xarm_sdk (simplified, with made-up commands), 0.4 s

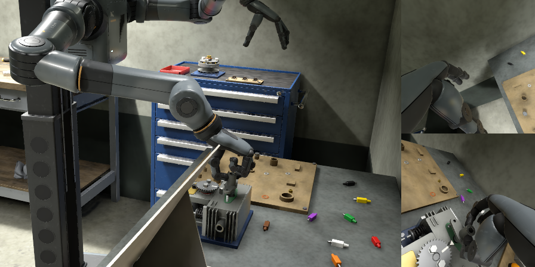R 532 -508 109, 5 1 -100, 97 24 5, 7, tips 17 29 107, 25 60 109, 6 45 63, -14 43 56. L 606 -13 362, 0 0 -100, -100 0 0, 96, tips 17 13 122, 29 -106 123, 6 -107 125, -18 -107 121. Base. Camera 523 -1417 522, -7 95 -32, 99 9 4
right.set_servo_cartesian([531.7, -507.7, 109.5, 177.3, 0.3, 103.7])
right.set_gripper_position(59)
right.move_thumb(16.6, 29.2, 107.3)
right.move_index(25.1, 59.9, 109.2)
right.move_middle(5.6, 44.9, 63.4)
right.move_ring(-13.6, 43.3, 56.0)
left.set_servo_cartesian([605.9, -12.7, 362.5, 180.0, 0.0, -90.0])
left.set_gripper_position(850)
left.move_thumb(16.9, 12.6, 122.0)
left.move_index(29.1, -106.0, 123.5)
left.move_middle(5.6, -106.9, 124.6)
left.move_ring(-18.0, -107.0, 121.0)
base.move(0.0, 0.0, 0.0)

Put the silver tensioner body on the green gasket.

right.set_servo_cartesian([531.7, -507.5, 105.1, 177.1, 0.7, 103.2])
right.set_gripper_position(0)
right.move_thumb(18.5, 38.6, 103.4)
right.move_index(24.1, 49.0, 103.3)
right.move_middle(5.6, 44.4, 63.7)
right.move_ring(-13.4, 42.7, 56.3)
left.set_servo_cartesian([605.8, -12.5, 362.5, 180.0, 0.0, -90.0])
